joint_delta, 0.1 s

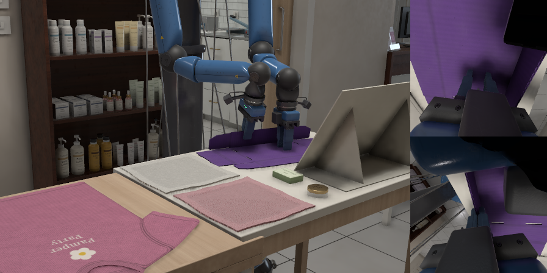R joints -28 3 89 10 -105 -52, 350 -31 825, -28 4 -96, 95 -15 -28, 6. L joints -23 5 83 0 -88 -79, 434 66 795, 1 0 -100, -98 21 -1, 29. Torso joints 760. Base. Camera 1690 -1088 1272, -80 53 -26, 55 84 2

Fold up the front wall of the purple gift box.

R535556387556465481494 L501498488501511500501 T499 B500500500
